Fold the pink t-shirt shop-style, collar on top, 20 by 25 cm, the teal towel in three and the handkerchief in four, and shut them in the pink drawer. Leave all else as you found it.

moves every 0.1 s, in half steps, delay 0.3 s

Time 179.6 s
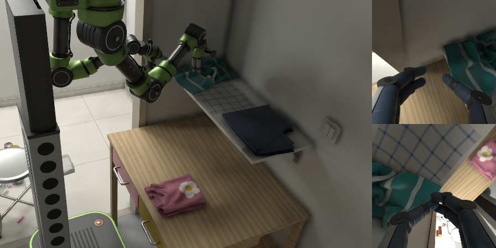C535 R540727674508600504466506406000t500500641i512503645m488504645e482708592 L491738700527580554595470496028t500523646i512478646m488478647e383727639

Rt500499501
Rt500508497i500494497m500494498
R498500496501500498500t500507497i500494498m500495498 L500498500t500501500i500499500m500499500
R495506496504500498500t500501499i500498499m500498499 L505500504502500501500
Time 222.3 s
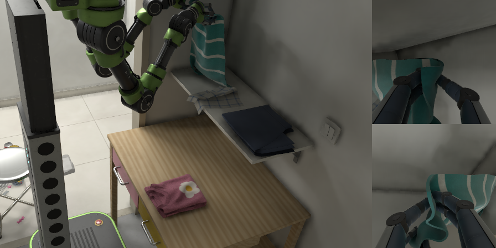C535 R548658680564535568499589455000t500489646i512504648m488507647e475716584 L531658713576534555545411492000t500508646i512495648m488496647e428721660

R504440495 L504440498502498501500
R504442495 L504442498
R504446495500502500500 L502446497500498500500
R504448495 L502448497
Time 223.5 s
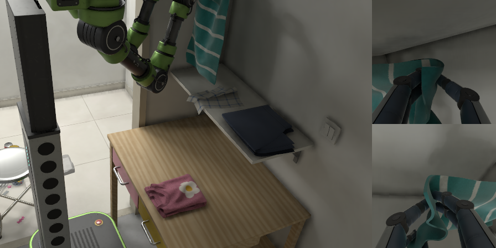C535 R551630679567536565497588453000t500489646i512504648m488507647e487701600 L534630714575534557546411492000t500508646i512495648m488496647e451706669

hold
hold
hold
hold
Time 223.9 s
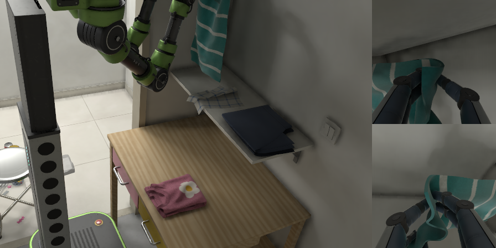C535 R551629679567536565497588453000t500489646i512505648m488507647e487700601 L533629714575534557546412492000t500508646i512495648m488496647e452705670

hold
R496498495
hold
hold
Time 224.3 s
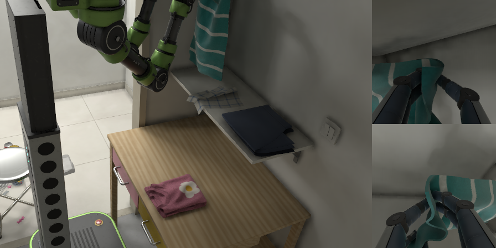C535 R551629679567536565497588453000t500489646i512505648m488507647e487700601 L534629714575534557546412492000t500508646i512495648m488496647e452705669

hold
hold
hold
hold
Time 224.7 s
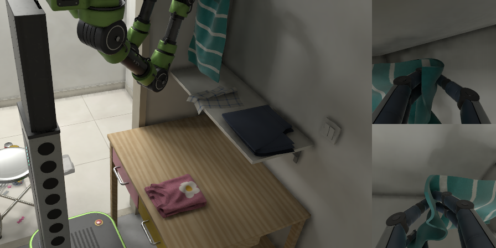C535 R551629679567536565497588453000t500489646i512505648m488507647e487700601 L533629714575534557546412492000t500508646i512495648m488496647e452705669

hold
hold
hold
hold
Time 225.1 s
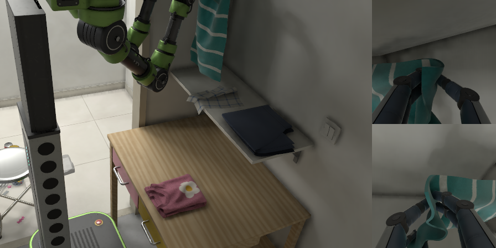C535 R551629679567536565497588453000t500489646i512505648m488507647e487700601 L533629714575534557546412492000t500508646i512495648m488496647e452705669

hold
hold
hold
hold
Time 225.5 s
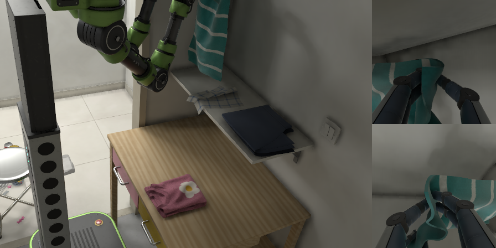C535 R551629679567536565497588453000t500489646i512505648m488507647e487700601 L533629714575534557546412492000t500508646i512495648m488496647e452705669

hold
hold
hold
hold
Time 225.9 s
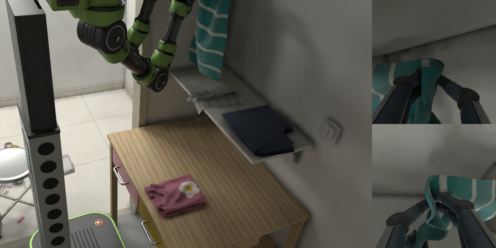C535 R551629679567536565497588453000t500489646i512505648m488507647e487700601 L533629714575534557546412492000t500508646i512495648m488496647e452705669

hold
hold
hold
hold
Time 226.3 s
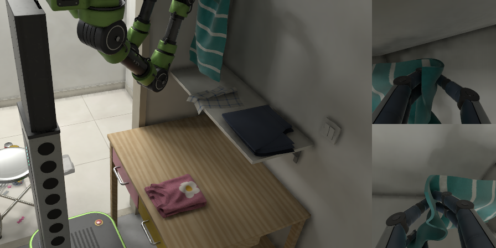C535 R551629679567536565497588453000t500489646i512505648m488507647e487700601 L533629714575534557546412492000t500508646i512495648m488496647e452705669

hold
B497500500
B488500500
B475500500
B462500500
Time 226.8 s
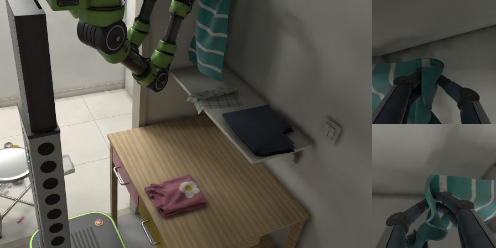C535 R551629679567536565497588453000t500489646i512505648m488507647e487700601 L533629714575534557546412492000t500508646i512495648m488496647e452705669

B451500500
B444500500
B440500500
B438500500
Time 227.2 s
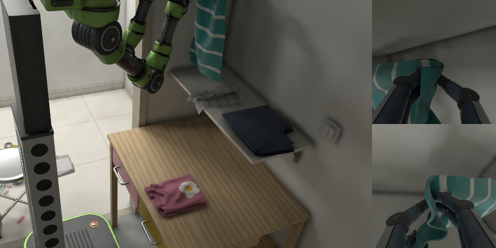C535 R544630676567537565497588453000t500489646i512505648m488507647e478700596 L527630710575534557546412492000t500508646i512495648m488496647e443705665

R510504503 B440500500
B446500500
B454500500
B464500500
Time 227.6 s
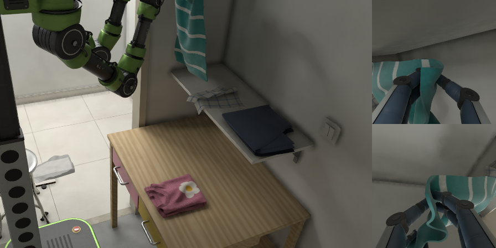C535 R517629662567536565498588453000t500489646i512505648m488507647e455700584 L500628697575533557546411492000t500508646i512495648m488496647e420705653

B476500500
B489500500
hold
hold
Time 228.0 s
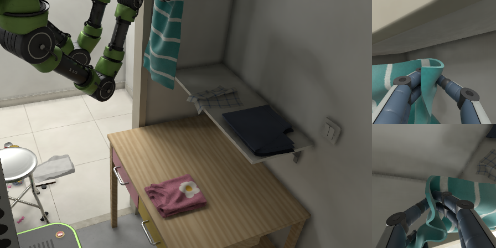C535 R500629653567536565498588453000t500489646i512504648m488507647e437700574 L482629687575533557546411492000t500508646i512495648m488496647e402705643

hold
hold
hold
hold
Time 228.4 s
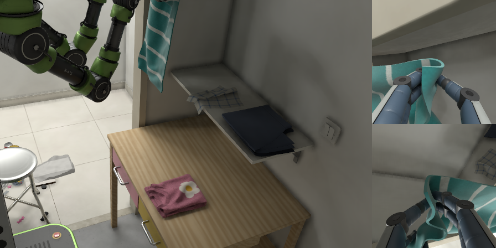C535 R498630652567537565497588453000t500489646i512504648m488507647e435700573 L481629687575534557546412492000t500508646i512495648m488496647e399705642

hold
hold
hold
hold
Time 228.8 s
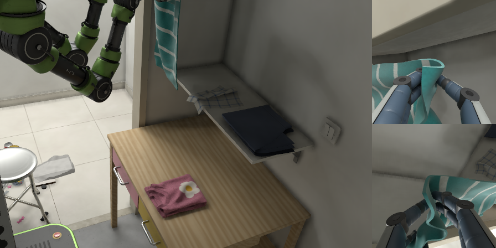C535 R498629651567536565498588453000t500489646i512504648m488507647e434700573 L480629686575533557546411492000t500508646i512495648m488496647e399705642

hold
hold
hold
hold
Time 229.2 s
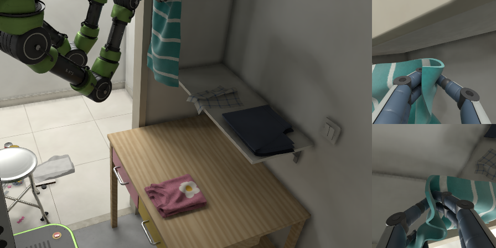C535 R498630652567537565497588453000t500489646i512504648m488507647e434700573 L481629687575534557546412492000t500508646i512495648m488496647e399705642

hold
hold
hold
hold
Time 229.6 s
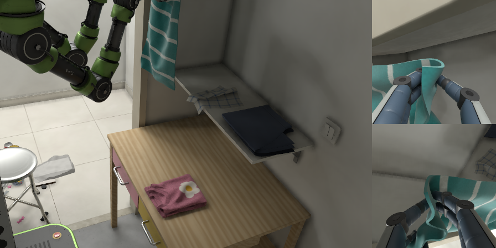C535 R498629651567536565497588453000t500489646i512504648m488507647e434700573 L480629686575534557546411492000t500508646i512495648m488496647e399705642

hold
hold
hold
hold
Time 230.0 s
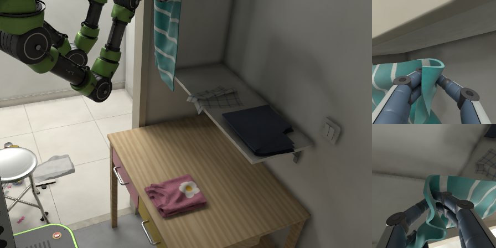C535 R498630652567536565497588453000t500489646i512504648m488507647e434700573 L481629687575534557546412492000t500508646i512495648m488496647e399705642

hold
hold
hold
hold
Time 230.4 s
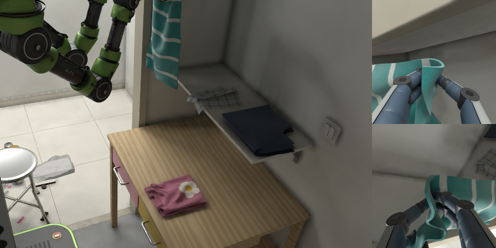C535 R498629652567536565497588453000t500489646i512504648m488507647e434700573 L481629686575534557546411492000t500508646i512495648m488496647e399705642

hold
hold
hold
hold
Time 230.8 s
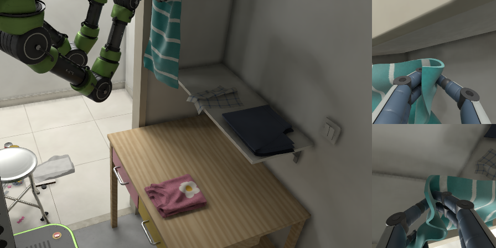C535 R498629652567536565497588453000t500489646i512504648m488507647e434700573 L481629686575534557546412492000t500508646i512495648m488496647e399705642

hold
hold
hold
hold
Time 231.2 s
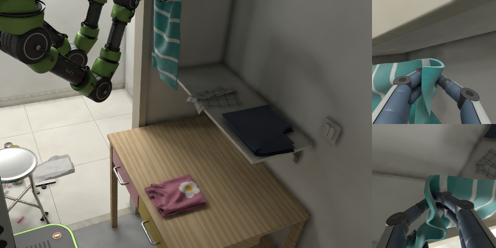C535 R498629652567536565497588453000t500489646i512504648m488507647e434700573 L481629686575534557546411492000t500508646i512495648m488496647e399705642

hold
hold
hold
hold
